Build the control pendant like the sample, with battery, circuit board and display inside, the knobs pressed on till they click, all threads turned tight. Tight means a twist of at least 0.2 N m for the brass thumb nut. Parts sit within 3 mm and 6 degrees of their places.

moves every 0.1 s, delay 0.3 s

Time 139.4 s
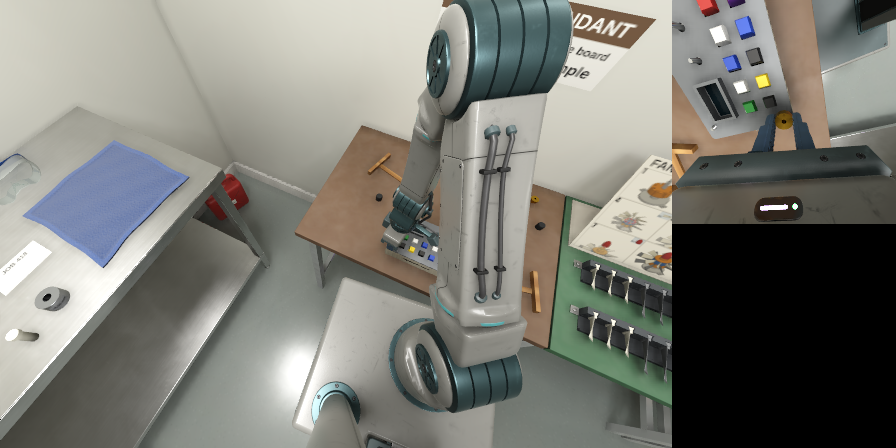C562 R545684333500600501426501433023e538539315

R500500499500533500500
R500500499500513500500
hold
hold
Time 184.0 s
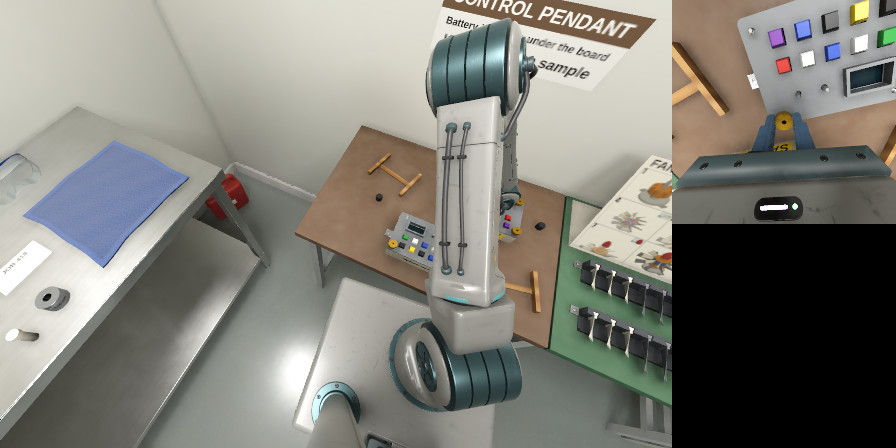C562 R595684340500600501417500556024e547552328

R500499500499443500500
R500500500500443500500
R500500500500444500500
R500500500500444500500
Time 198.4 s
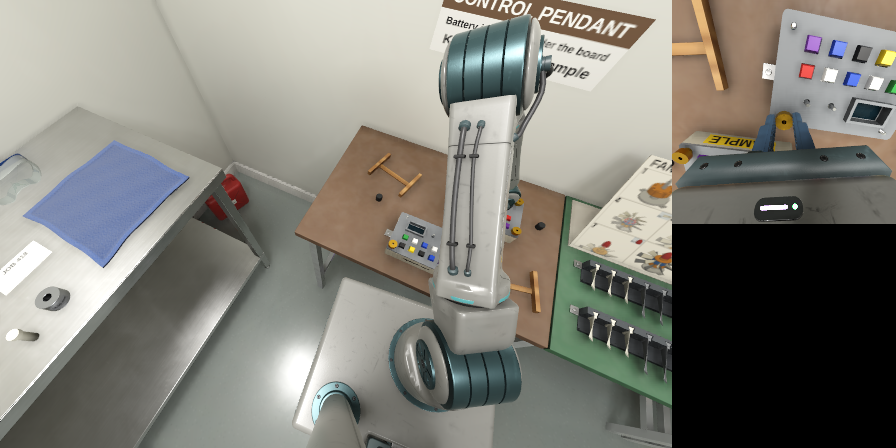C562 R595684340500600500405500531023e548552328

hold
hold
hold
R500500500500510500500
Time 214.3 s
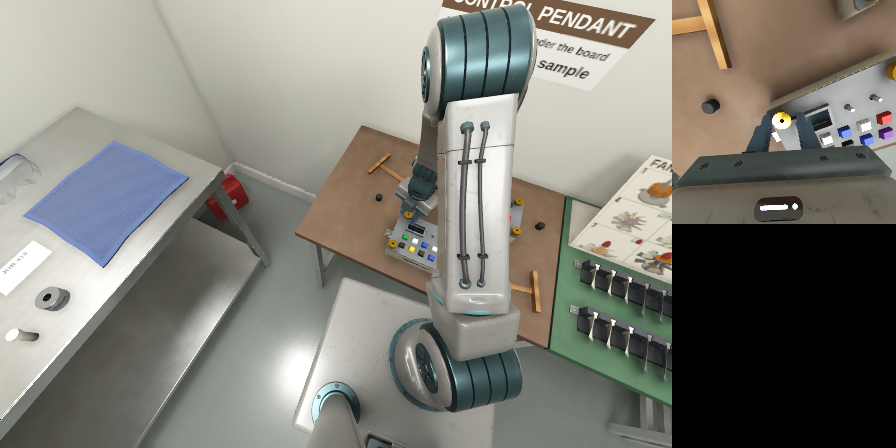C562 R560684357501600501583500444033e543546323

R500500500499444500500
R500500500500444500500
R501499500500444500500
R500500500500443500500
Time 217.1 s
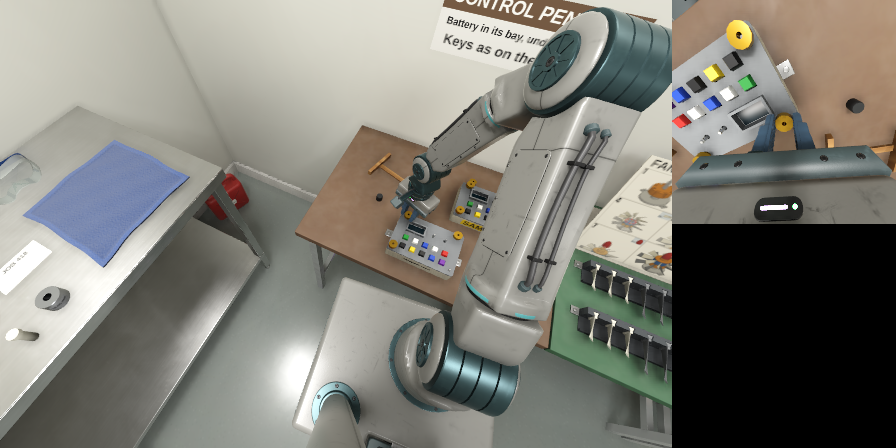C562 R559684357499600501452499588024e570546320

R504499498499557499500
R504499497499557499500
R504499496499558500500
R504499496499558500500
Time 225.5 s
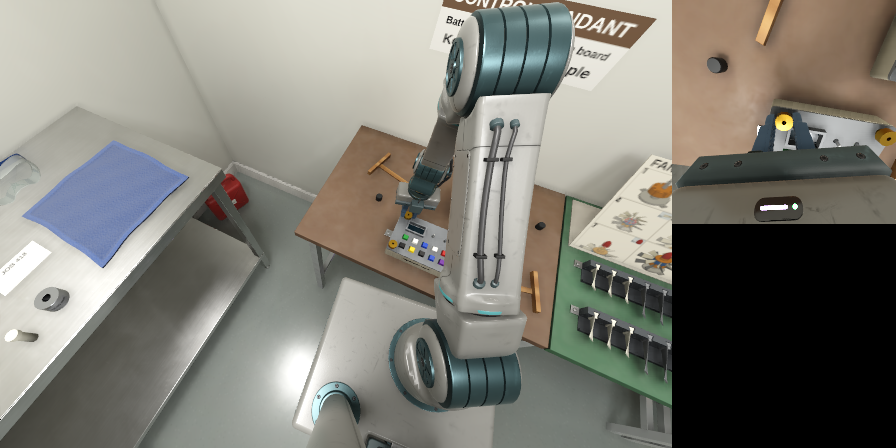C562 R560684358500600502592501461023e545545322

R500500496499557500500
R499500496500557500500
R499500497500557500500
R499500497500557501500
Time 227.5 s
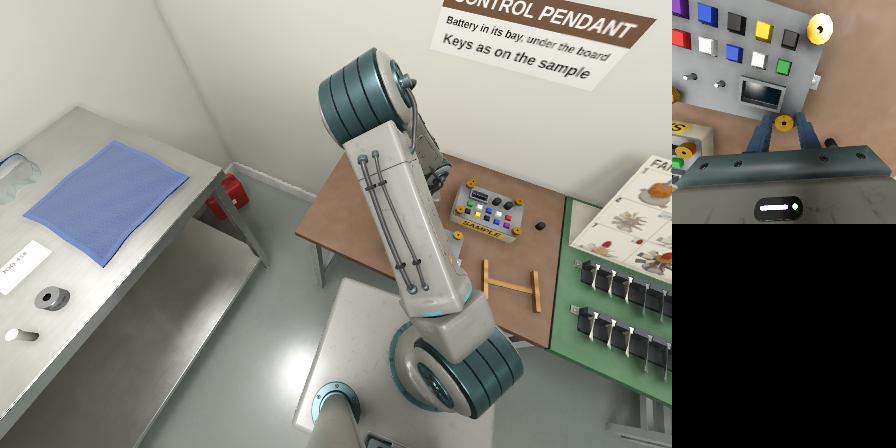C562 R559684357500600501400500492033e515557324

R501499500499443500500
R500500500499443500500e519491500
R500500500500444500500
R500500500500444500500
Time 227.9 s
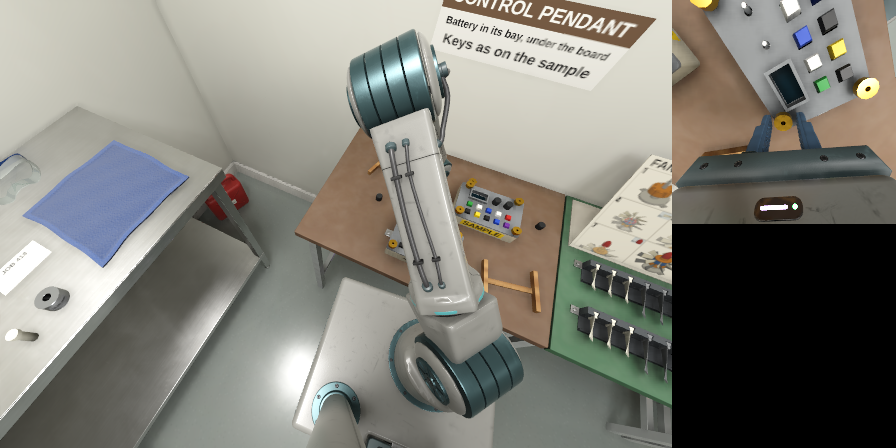C562 R559684357500600501438501421033e523552324

R501500500500444500500
R500500500499443500500
R500500500499443500500
R500500500500444500500
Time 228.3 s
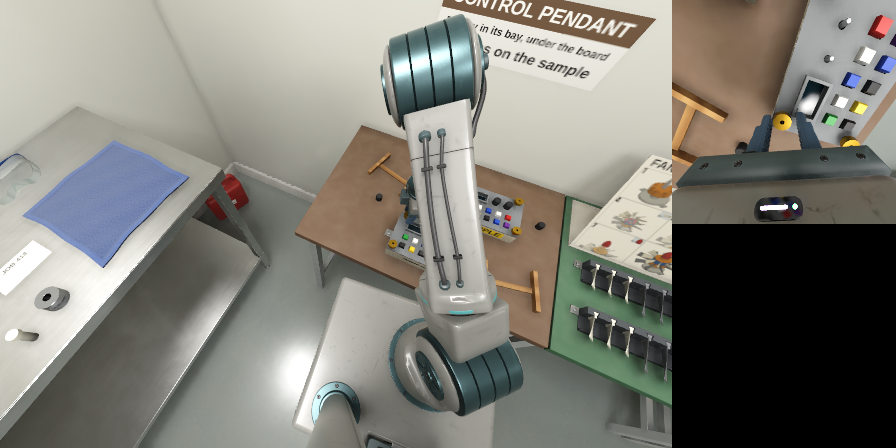C562 R560684357500600501515501401033e533549323

R500500500500444500500e520495499
R500499500499444500500
R500500500499444500500
R501500500500444500500
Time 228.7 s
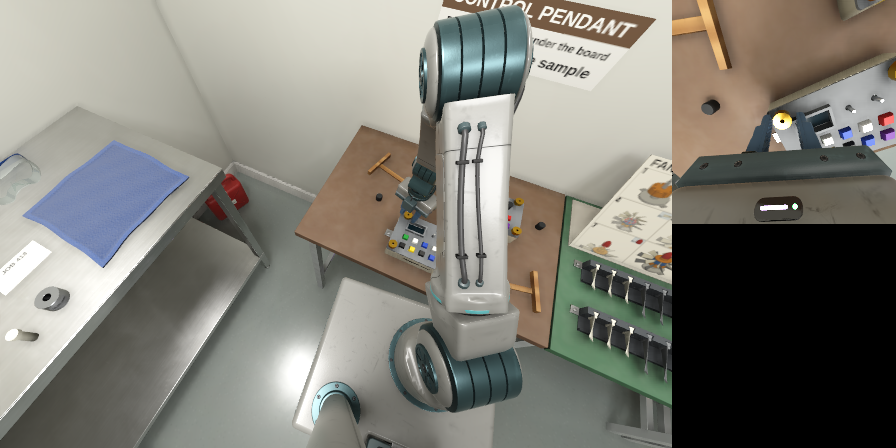C562 R560684357500600501583500444033e542546323

R501500499500444501500
R500500499499444500500
R500500500500444500500
R500499501500444500500
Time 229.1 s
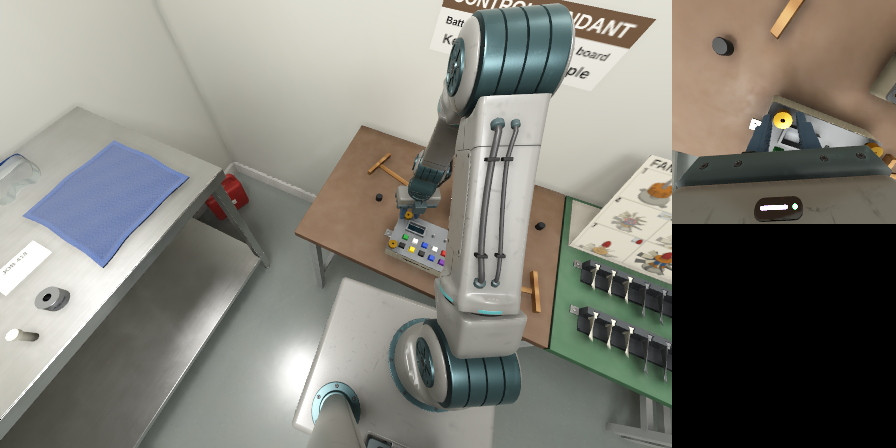C562 R560684357500600501597500522033e551545322

R501499500500444500500
R500500500500443500500e515500499
R500500500500444500500
R500500500500444500500
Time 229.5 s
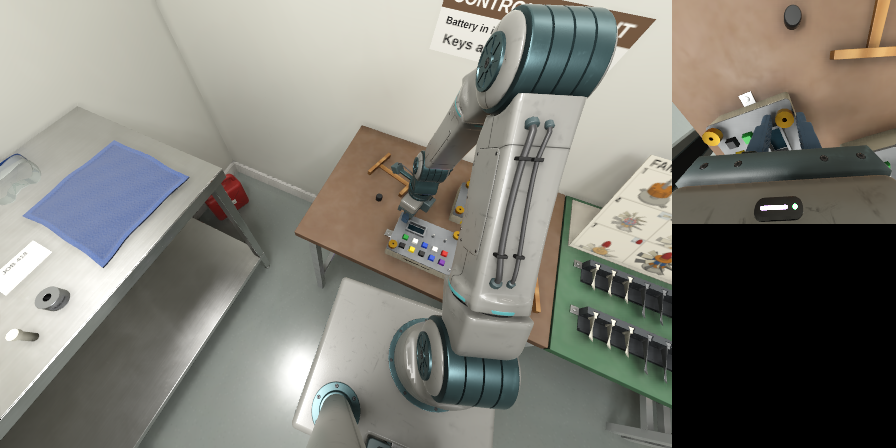C562 R560684357500600501550499587033e559545322

R501500500500444500500
R500500499500444500500
R500500499500444500500
R500500500500444500500
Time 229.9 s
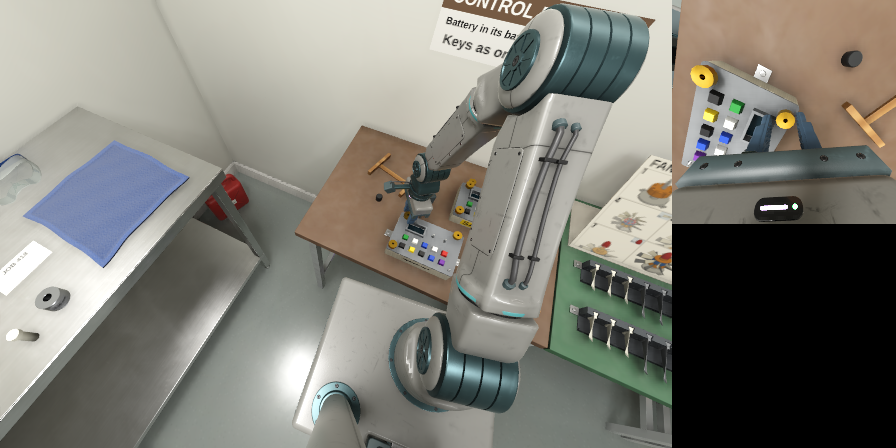C562 R560684357500600501470499596033e566545321

R500500500500444500500
R500500500500444500500e519505497
R500500500500447500500
R500500500500466500500
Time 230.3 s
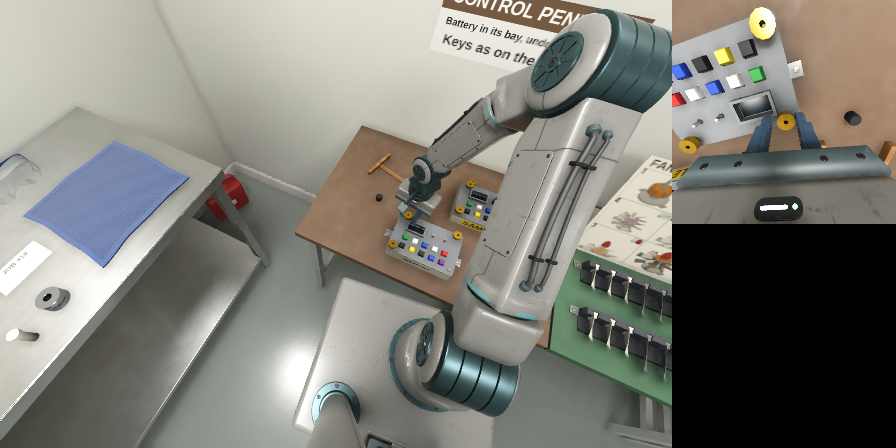C562 R560684357500600501410500544033e575547320

hold
hold
hold
R501500500500522500482
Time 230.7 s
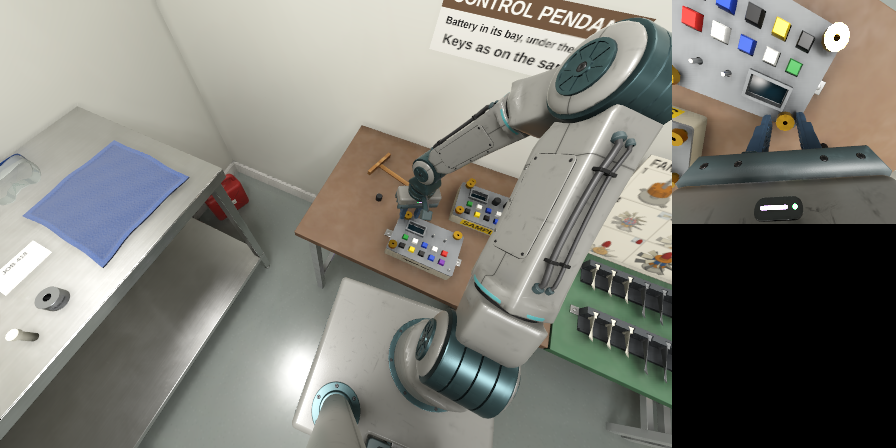C562 R560684357500600501400500494033e580548319

R500500500500544500500
R501500500500554500500
R502500500500556500500
R502500500500556499500
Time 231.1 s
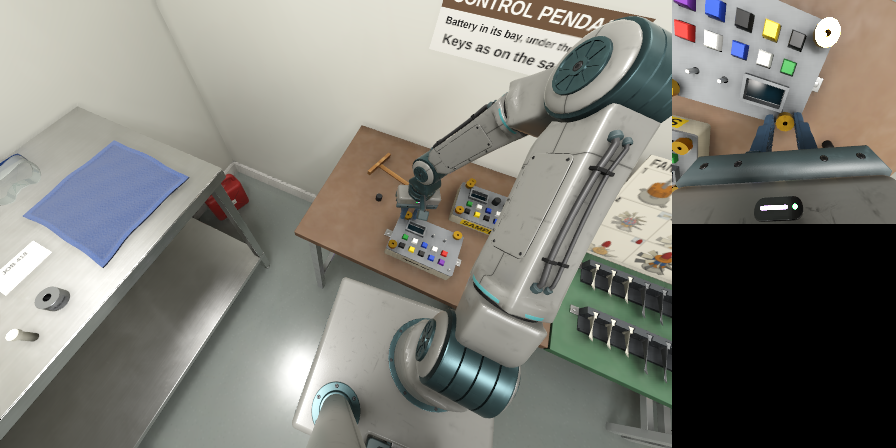C562 R560684357500600501403500524024e577547320

R503500500500555499500
R503500499499555500490
R503500499499556500500
R504500498499556499500
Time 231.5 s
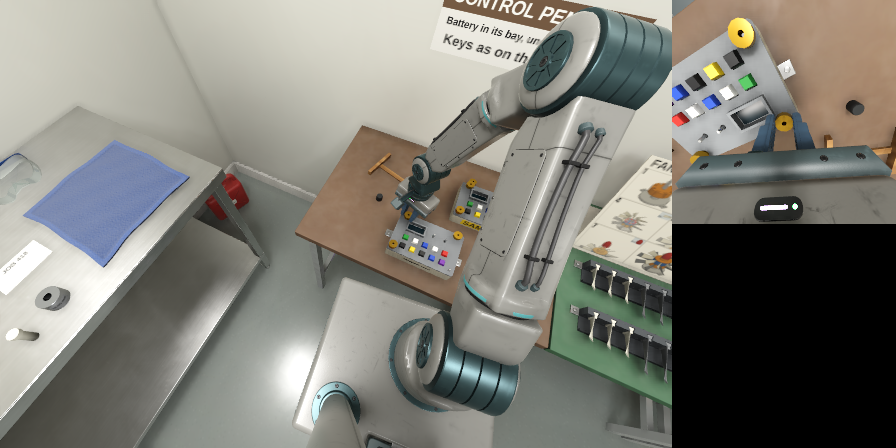C562 R559684357500600501449499586023e569546320

R504500498499555499500e476498503
R504500497499555499500e476499502
R504500497499556499500
R504500496499556499500
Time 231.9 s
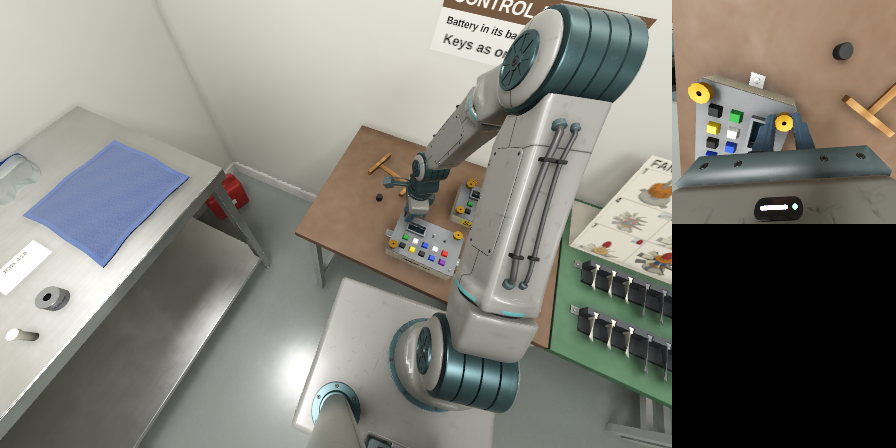C562 R559684357499600501525499597023e562545321

R503500496499556499500
R503500495499555499500
R503500495499555500500
R502500495499555500500
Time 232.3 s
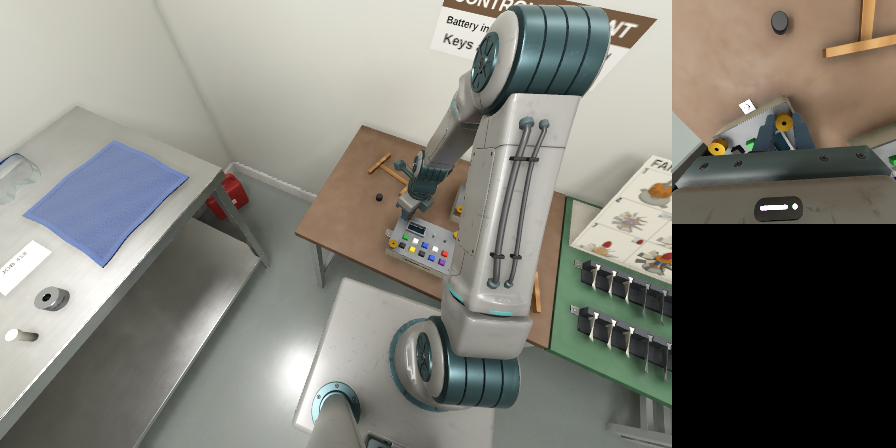C562 R559684358500600502587499549023e554545322

R502500495498556500500
R501500495498556500500
R501500495499555500500
R500500495499555500500
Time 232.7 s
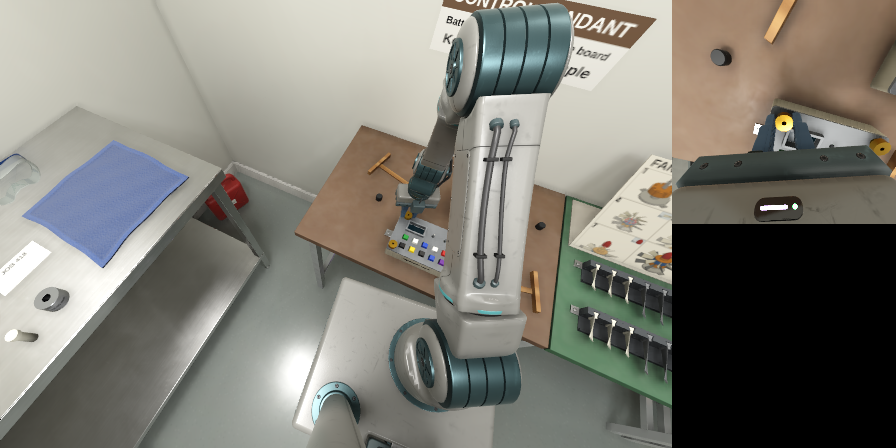C562 R560684358500600502596501472023e546546322

R499500495499555501500
R499500496499555501500e474507502
R498500496500555501500
R498500497500555500500
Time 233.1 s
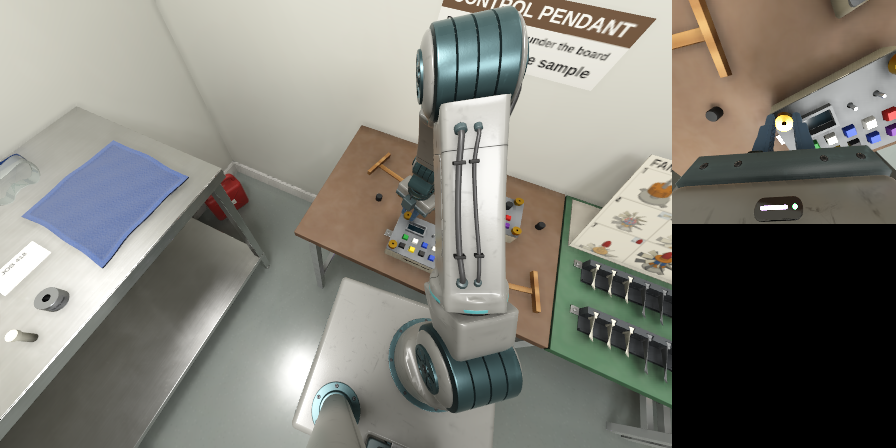C562 R560684357500600502548501412023e537547323

R498500497500553500500
R498500498500545500500
R498500498500537501500
R498500499500532501500
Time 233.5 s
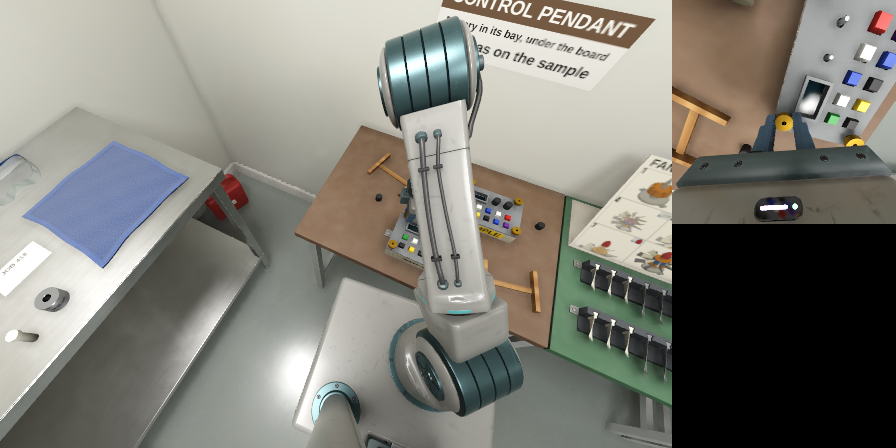C562 R560685357501600501472501404023e527551324

R498500499500531500500
R498500499500530500500
R498500500500530500500
R499500500500531500500
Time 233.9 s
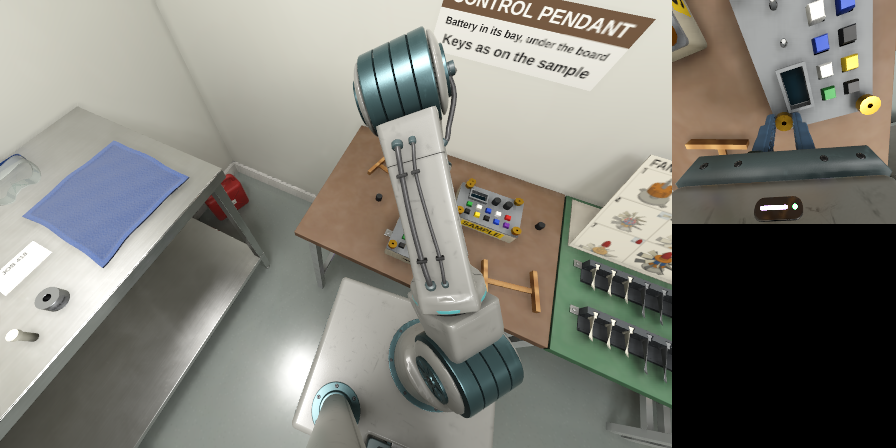C562 R560685357500600501429501429023e522554324

R499500500500531500500e487508500
R499500500500531500500
R499500500501530500500
R500500500501530500500
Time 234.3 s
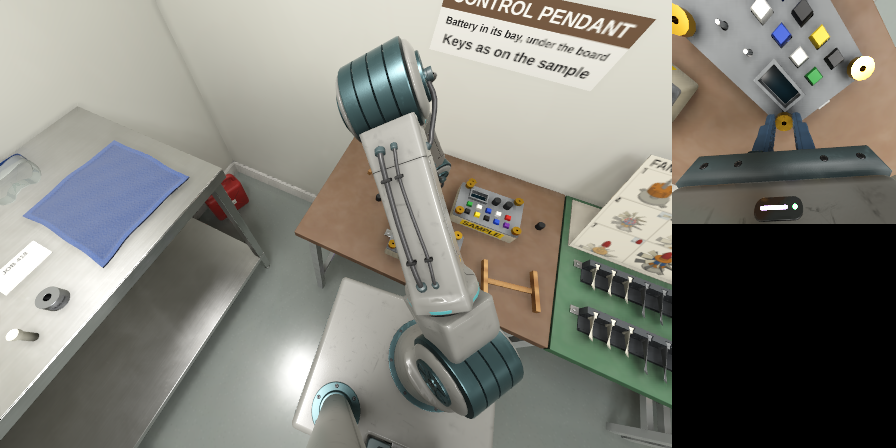C562 R559685357500600500406501466023e517556324

R500500500501530500500e489508500
R500500500500531500500
R500500500500498500500
hold
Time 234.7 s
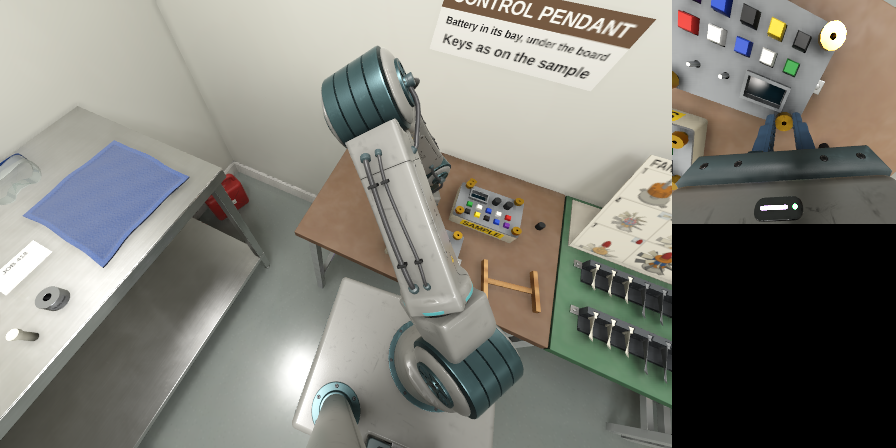C562 R559685357500600501400500509023e513559324

hold
hold
hold
R500500500500510500500
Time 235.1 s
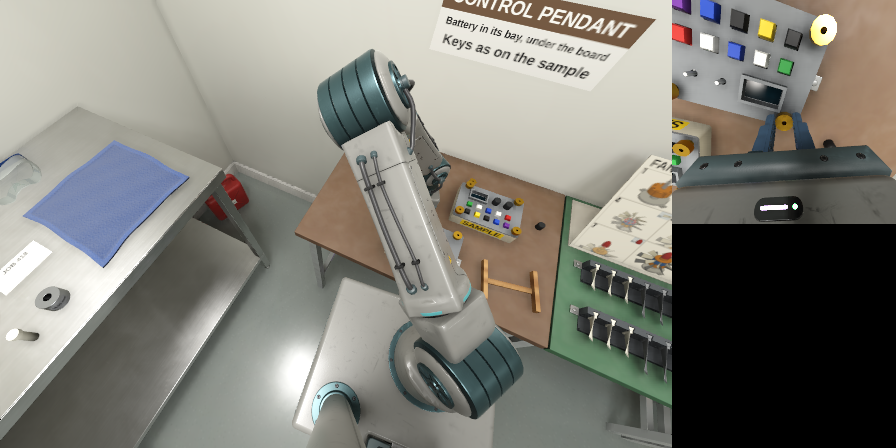C562 R559685357500600501400500508023e513559324

R500500500500521500500
R500500500500523500500
R501500500500518500500
R501500500500511500500
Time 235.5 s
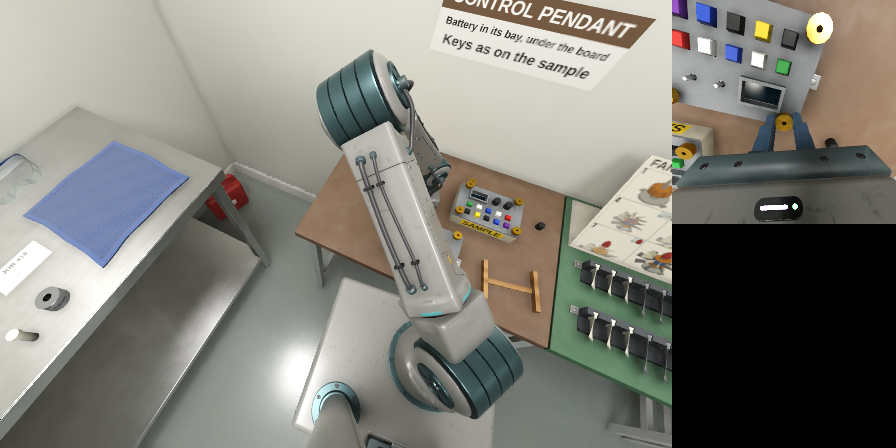C562 R559685357500600501402500521023e512560324

hold
hold
R501500499500502500510
R501500499500502500509
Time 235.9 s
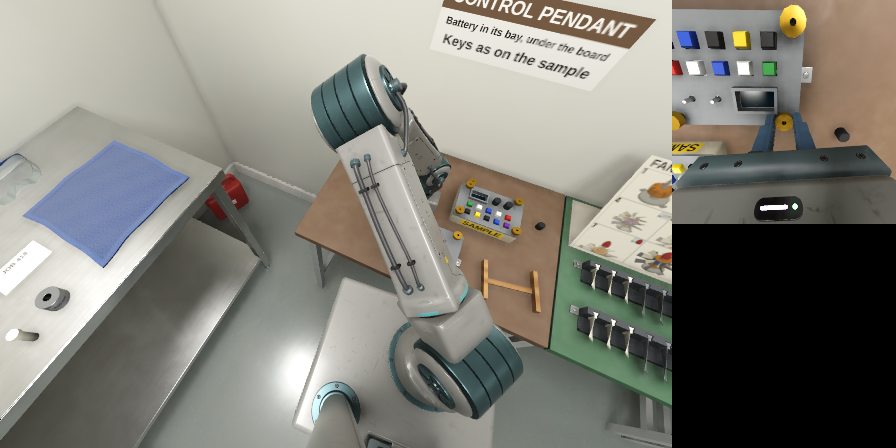C562 R559685357500600501407500536024e511560324

hold
hold
hold
hold
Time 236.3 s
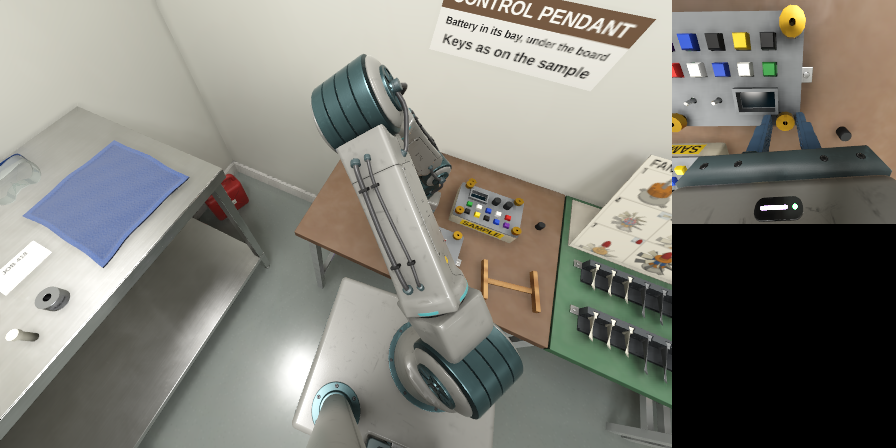C562 R559685357500600501407499538033e511560324

R501488501500497500500
R504476503500492500500
R514473510500476500500
R525478518500460500500
R533488524500452500500e532496512
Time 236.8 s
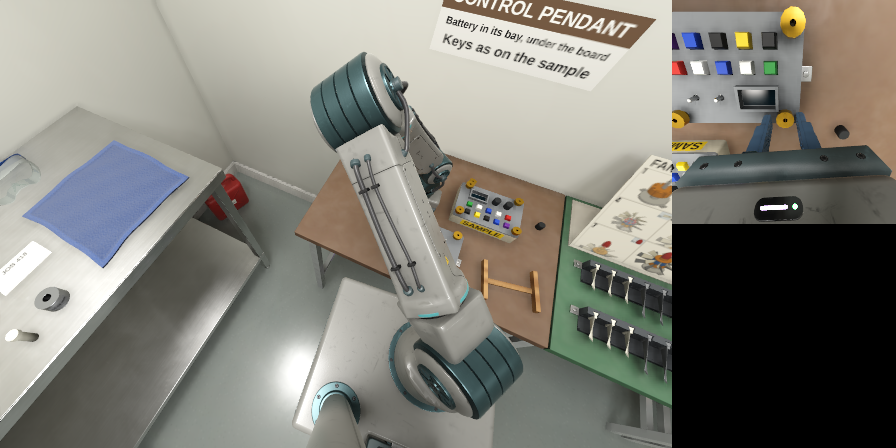C562 R560680357500600501406500533033e511557322

R536496526500451500500
R537501527500451500500
R538502527500451500500
R538503526500451500500
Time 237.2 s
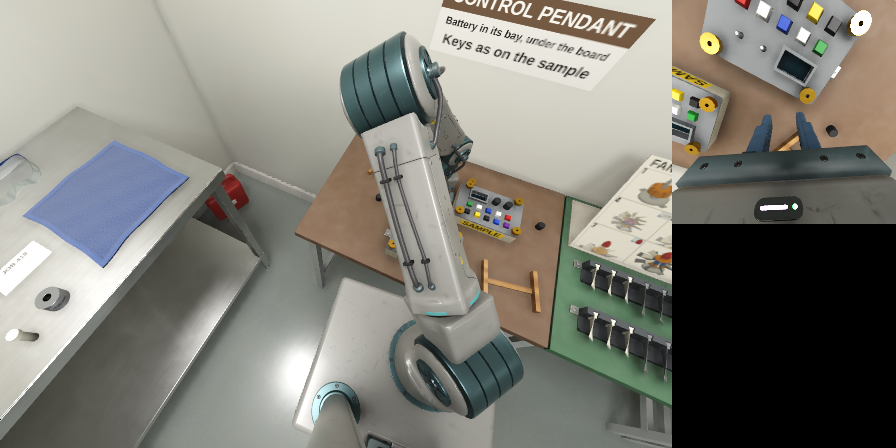C562 R572674366500600501404500471033e523555325

R537502527501451500500
R537502527501451500500e538512513
R537502527500451500500
R537502527500451500500
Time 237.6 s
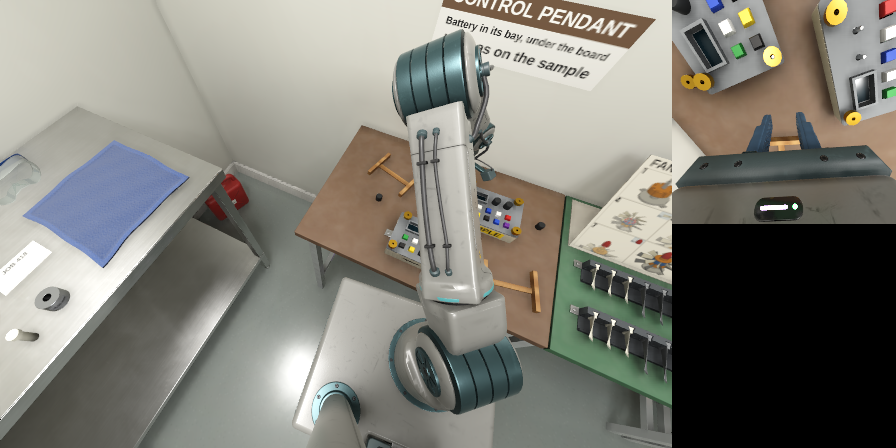C562 R588675378500600501447501415033e541558332

R538502527500451500500
R538502526500451500500
R536502526500451500500
R535502526501453500500
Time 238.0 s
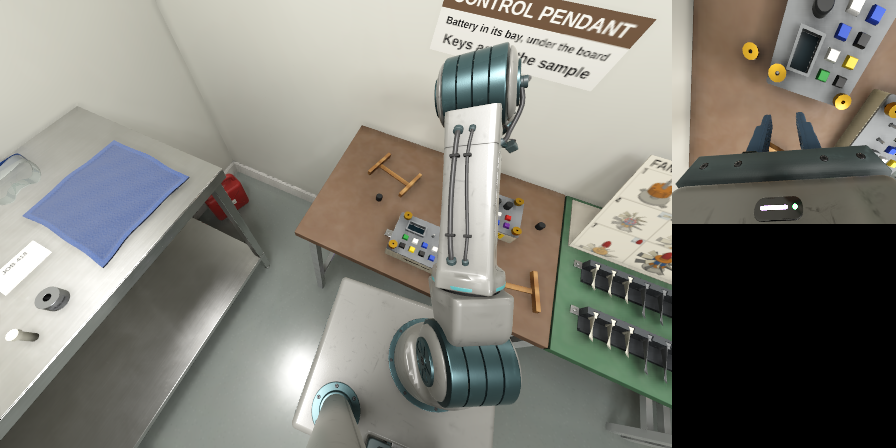C562 R604676389499600501515501401033e557564337

R533502524501456500500
R529502521500462500500
R524501517500469500500
R514501510500481500500
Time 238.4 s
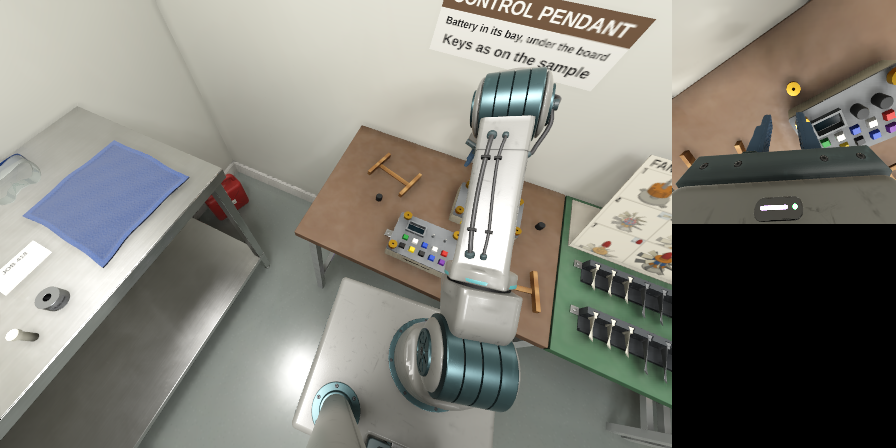C562 R619676400499600501574501433033e573574339

R505500503
hold
hold
hold
